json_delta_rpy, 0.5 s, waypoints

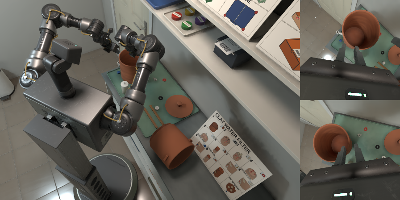R 640 -19 309, 50 -5 -87, -10 -99 0, 26. L 600 144 310, 50 -5 -87, -10 -100 0, 26. Base. Camera -300 -571 1317, 52 26 -81, 46 -89 1

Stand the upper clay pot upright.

{"right": {"position": {"x": 0.6, "y": -3.0, "z": -0.3}, "rotation": {"roll": 0.1, "pitch": 0.0, "yaw": 0.0}}, "left": {"position": {"x": 0.7, "y": -2.9, "z": -0.2}, "rotation": {"roll": 0.1, "pitch": 0.0, "yaw": 0.0}}, "base": {"forward": 0.1, "left": 0.0, "turn_left": -10.3}}
